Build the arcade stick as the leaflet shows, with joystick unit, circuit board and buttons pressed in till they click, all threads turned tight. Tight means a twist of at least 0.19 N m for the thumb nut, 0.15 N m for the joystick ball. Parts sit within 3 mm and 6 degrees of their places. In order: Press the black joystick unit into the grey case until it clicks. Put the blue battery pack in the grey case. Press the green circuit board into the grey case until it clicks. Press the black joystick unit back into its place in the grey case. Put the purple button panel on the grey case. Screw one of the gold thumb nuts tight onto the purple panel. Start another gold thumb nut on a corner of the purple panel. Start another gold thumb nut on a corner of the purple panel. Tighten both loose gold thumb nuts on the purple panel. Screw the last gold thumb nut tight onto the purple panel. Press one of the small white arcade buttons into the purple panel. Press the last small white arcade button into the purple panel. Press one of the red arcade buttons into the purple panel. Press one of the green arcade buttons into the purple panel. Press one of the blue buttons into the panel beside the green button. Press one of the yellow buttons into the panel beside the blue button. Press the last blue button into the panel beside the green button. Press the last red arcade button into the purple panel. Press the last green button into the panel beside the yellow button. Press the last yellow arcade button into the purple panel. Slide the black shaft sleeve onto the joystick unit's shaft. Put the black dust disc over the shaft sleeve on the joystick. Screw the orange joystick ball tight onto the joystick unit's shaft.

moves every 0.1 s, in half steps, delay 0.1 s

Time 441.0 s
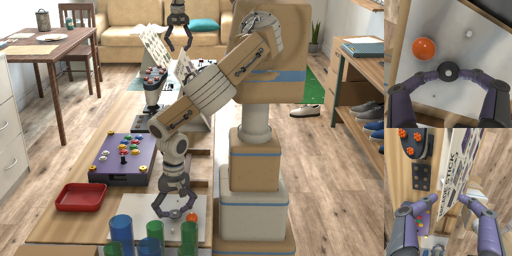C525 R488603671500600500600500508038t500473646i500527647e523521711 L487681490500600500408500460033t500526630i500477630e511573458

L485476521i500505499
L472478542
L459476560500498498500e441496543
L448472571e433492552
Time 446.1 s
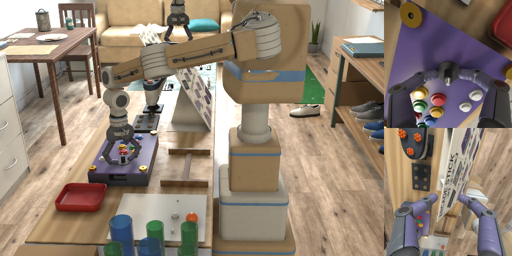C525 R488603672500600500600500509038t500473646i500527647e523521711 L440672552501600498411500455032t500525630i500476631e478576525

Lt500506500i500494500
Lt500506500i500493500
hold
hold
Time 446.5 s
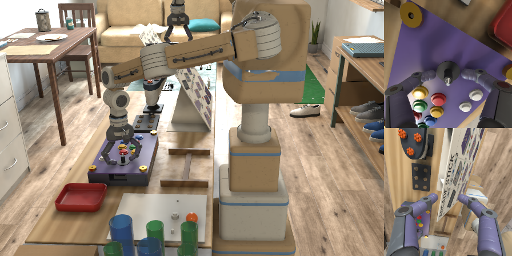C525 R488603672500600500600500509038t500473646i500527647e523521711 L440672552501600498411500455044t500531630i500471631e478576525

L504496498
L504482498
L504468496
L504460496
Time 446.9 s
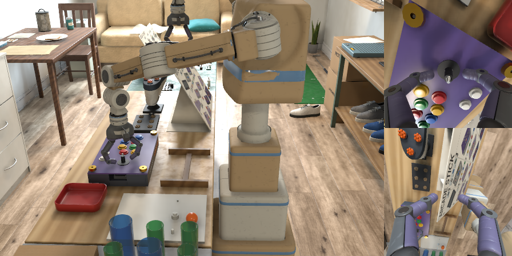C525 R488603672500600500600500509038t500473646i500527647e523521711 L440670552501600498411500455047t500533630i500469631e478575525

L504460496
L504460498
L504464498
L504476496
